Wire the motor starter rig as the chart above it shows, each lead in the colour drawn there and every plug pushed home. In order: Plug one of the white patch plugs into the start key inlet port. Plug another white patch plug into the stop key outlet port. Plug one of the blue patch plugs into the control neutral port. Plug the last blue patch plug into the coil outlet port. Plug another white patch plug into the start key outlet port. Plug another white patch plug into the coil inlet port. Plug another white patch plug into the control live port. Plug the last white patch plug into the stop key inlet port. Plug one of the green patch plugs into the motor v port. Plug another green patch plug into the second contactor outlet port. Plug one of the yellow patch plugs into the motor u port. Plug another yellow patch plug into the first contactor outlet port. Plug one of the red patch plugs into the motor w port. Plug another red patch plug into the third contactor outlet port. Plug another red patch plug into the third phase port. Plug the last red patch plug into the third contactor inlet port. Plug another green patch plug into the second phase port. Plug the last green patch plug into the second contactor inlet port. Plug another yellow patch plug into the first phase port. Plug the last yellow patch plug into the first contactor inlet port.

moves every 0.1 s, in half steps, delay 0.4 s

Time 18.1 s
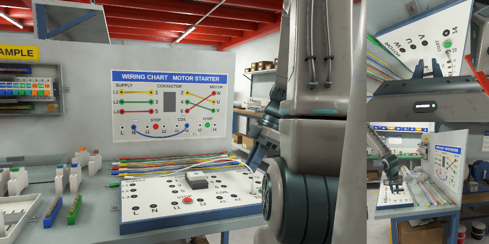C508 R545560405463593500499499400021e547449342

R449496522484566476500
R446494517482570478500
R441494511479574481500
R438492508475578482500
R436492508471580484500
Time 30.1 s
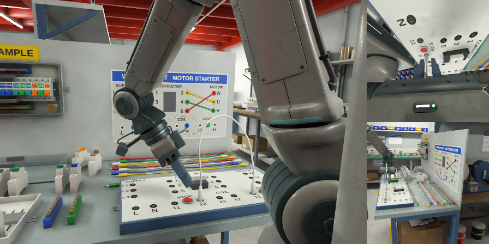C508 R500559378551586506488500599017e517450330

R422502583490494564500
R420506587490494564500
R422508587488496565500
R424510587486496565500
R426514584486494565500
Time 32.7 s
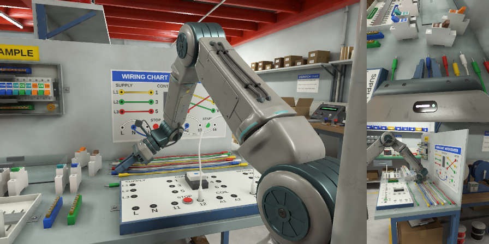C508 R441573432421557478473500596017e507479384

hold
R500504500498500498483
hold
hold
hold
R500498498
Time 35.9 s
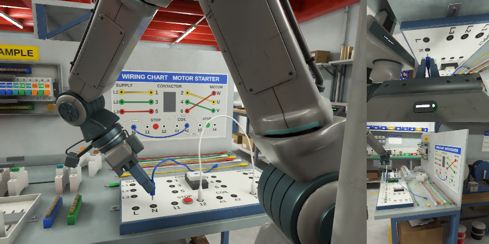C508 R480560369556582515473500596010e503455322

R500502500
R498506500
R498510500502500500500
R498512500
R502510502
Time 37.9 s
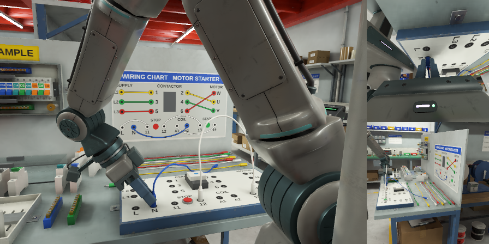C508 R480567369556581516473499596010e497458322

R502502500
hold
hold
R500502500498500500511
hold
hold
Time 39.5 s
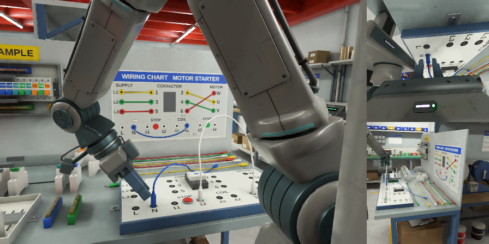C508 R477561368555582515473500596021e499457322

R495494545484450525500
R501498548482446525500
R508498551477442524500
R512500553475438522500
R518500554474436518500
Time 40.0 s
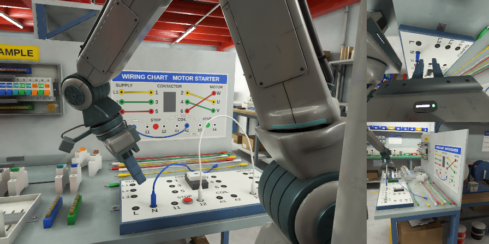C508 R472556375536591523445501584021e510452324

R524502553476434514500
R528502552475432510500
R532502552473430506500
R537500553472428502500
R541500552471424498500
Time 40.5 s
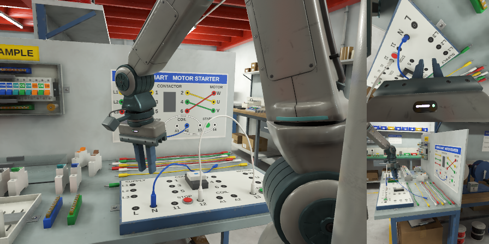C508 R476556389506599514409500543021e523449330

R545500554471420494500e457526559
R547502555470420492500e453532564
R549502557472418488500
R551500557475414482500
R554500558478414477500
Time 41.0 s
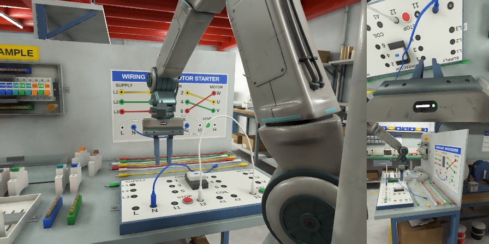C508 R485556403502600490402500478021e519451341

R551502557482414474500
R551502557486414472500
R551502557489414471500
R549504555495414470500
R549504553501414469500
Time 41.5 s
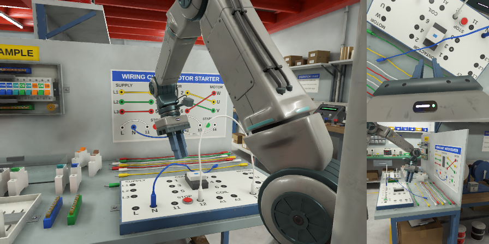C508 R499556419531593480445500417021e508460357

R546506550506418471500
R544506548508422472500e497486468
R541508544512426476500e501484467
R536510539515430479500e505484469
R534512533514438484500
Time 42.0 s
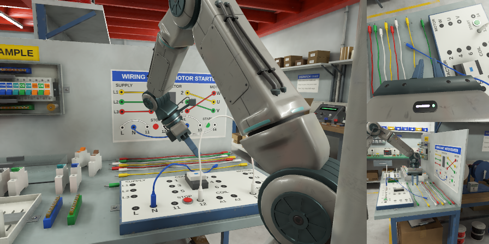C508 R512557433561579512519500402021e504463360

R529516528512446488500
R524518523511456492500
R521520517507470495500
R514520512504484497500
R507518509
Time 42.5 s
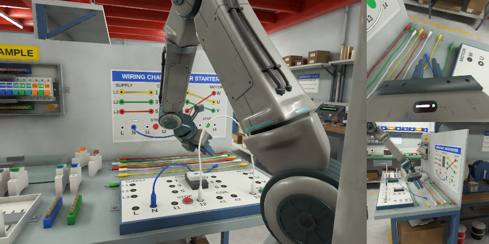C508 R523559445554562556572499431021e505460353

hold
hold
hold
hold
R505510507500496502500
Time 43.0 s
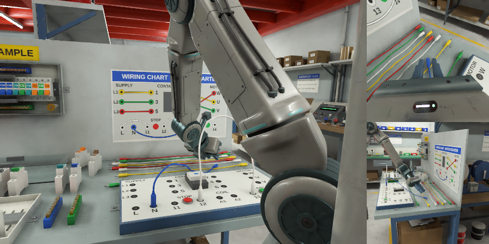C508 R527564449545557569584499446021e502462354

R508520513500494502500
R513528516
R511530517500498500500
R506528511
R503524506
R500514502
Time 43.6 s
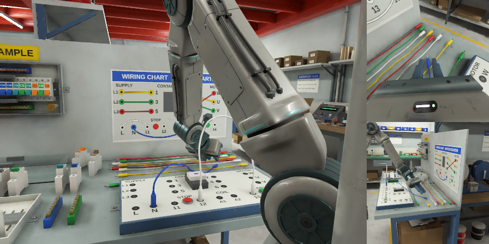C508 R527566450543558570585500448021e501463356

R502508500
R502504500
hold
hold
R500500500500500500479
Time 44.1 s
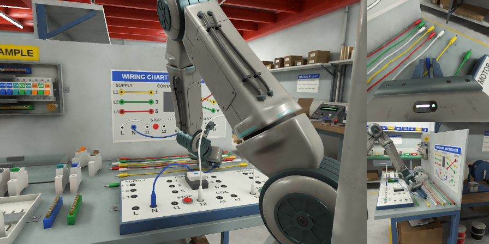C508 R529573453542557570586500449021e499467362

hold
hold
hold
R500496500
R500488500
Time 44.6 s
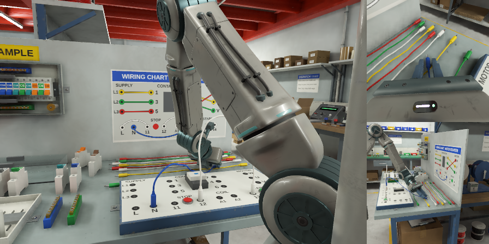C508 R529573453542557570586500449014e499467362

R504478497495504505500
R511472490483508511500
R513470482474508516500
R515470477469508521500e597452485
R518474471465508524500
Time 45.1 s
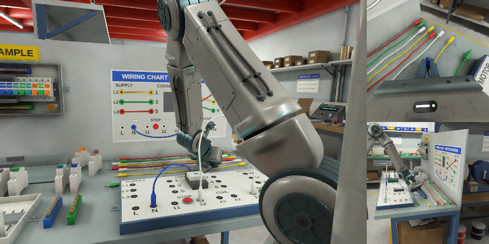C508 R529572453542557570586500449010e499467361

R524474462464508526500
R525476452464506526500
R528478445462504528500
R529482441458500531500
R529484437453494534500
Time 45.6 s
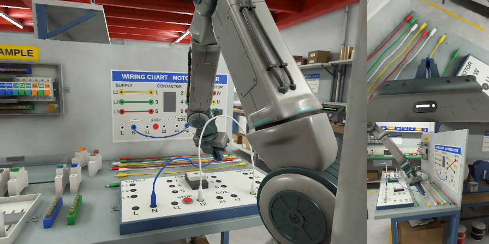C508 R533565448537577552582500442010e517457356

R524486434447490537500
R519488428441488539500
R514490423439484538500
R507494418441480536500
R498496411446480529500
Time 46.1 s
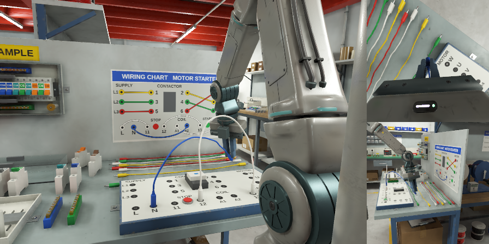C508 R540559433514597519581500441010e537451351

R483498403453478522500
R470498399462476516500
R460500401471476511500
R460504409481478505500
R463508421488480502500
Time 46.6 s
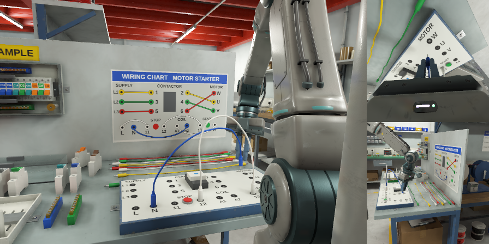C508 R543556413484594469589500455010e545454358

R473510441494484501500
R485514470
R497514492
hold
R500502502
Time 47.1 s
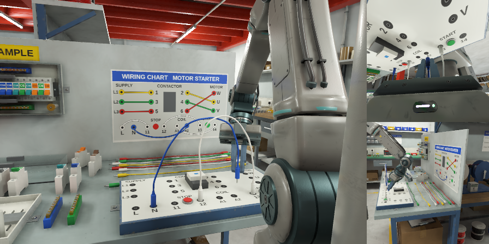C508 R534557389486583446597500474010e543452354

R500500500500498500500
hold
R500500500500500500500
R500500500
R500502500
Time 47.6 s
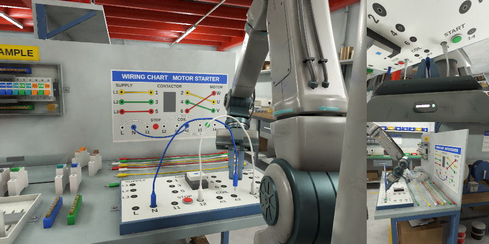C508 R532560385487582444597500477010e542452354

R500506502
R498510502
R498512502500500502500
R498510498
R499508496
R499508494
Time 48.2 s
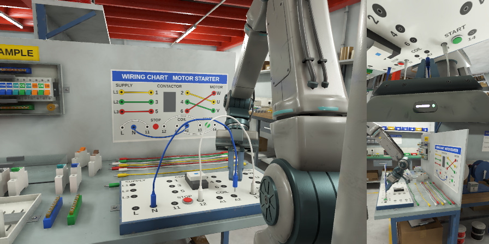C508 R532561385488582444598500478010e542452354

R499508496
R500506500
R500508500
R500510500
hold
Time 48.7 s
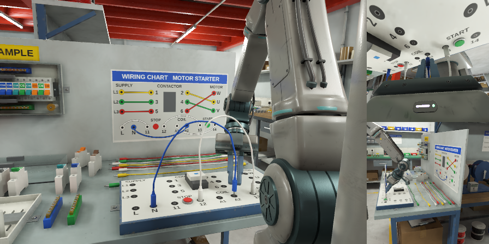C508 R531563384487582444598500478010e542453356

hold
hold
R500500500500500500500
hold
hold
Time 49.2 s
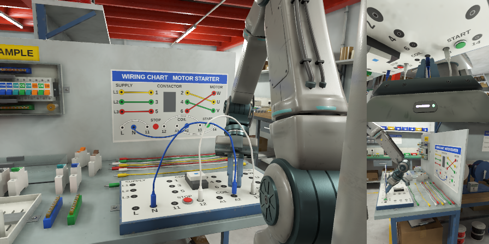C508 R531565384487582444598500478010e542454357

hold
R500500500500500500510
R500500500500500500509
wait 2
R500496498
R499484492504500499500
R496474488
R496472486506500499500
R496478488
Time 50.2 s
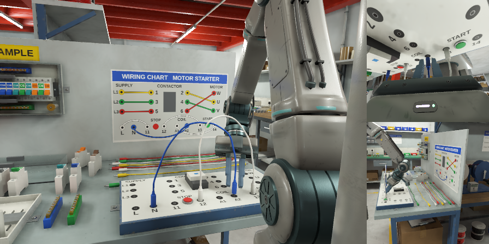C508 R531565384487582444598500478019e542454357

R499488492
hold
hold
hold
hold
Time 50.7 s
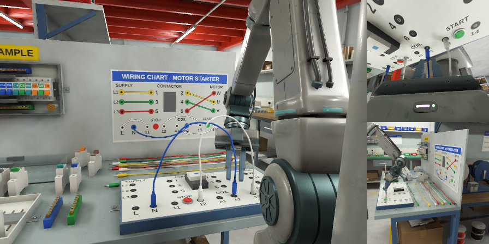C508 R531559381487584447598501478019e542451349

R500500500500500500489
hold
hold
hold
R500502500
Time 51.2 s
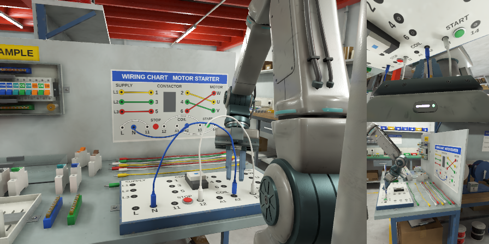C508 R531559381487584447598501478019e542450349

R500512500500500498500
R500518500
R500518500
R500516500
R500516500
R500518500
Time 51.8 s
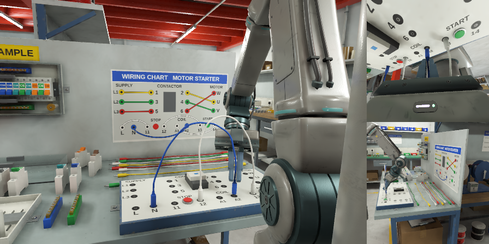C508 R531560381488584446598500478008e542451349

hold
R500508498502500500500
R500502498
R500498498
R500496500
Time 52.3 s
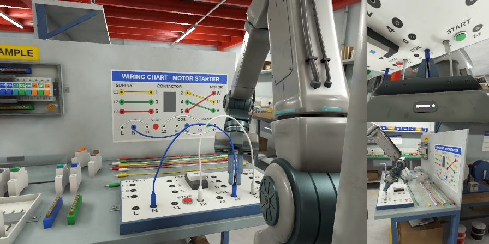C508 R531562382488583446598500478008e542451352

hold
R500498500
hold
R500500500500500500514
hold
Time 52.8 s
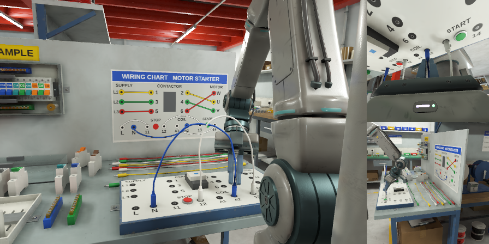C508 R531562382488584447598500478007e542451351

hold
hold
R500496502
R501488508
R504478514
R505466521
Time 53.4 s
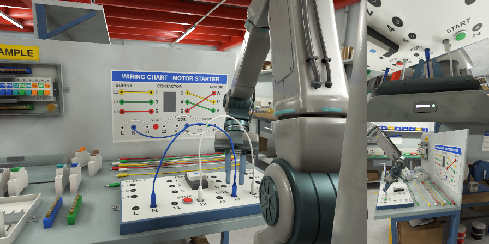C508 R531561382488584447598500478021e542451350

R506458527
R507452533
R508452539502502500500
R508460549510508496500
R506472562519514495500
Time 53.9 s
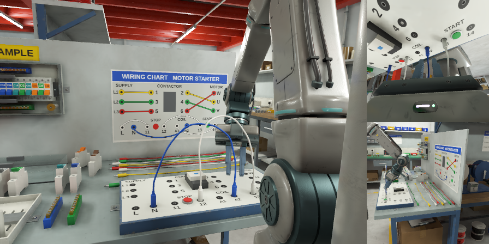C508 R531556385488584447598500478021e542451349

R506484576527520492500
R507492586533526489500
R507500594538528484500
R505506600541530479500
R504512605543534477500
